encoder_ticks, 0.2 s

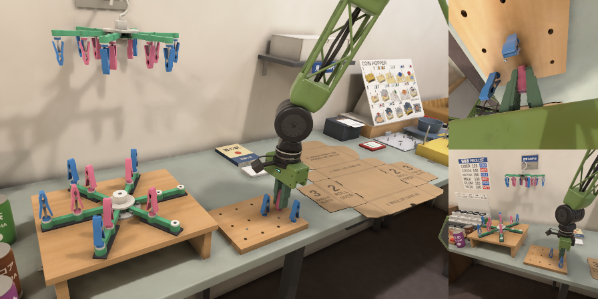R joints 4 31 129 0 21 -42, 656 -37 27, 0 0 -100, 63 -78 0, 12. Torso joints 553. Base. Camera 751 712 497, 8 -92 -40, -99 -11 7
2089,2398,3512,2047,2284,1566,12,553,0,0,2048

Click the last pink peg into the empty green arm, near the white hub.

2089,2388,3507,2047,2298,1566,0,553,0,0,2048
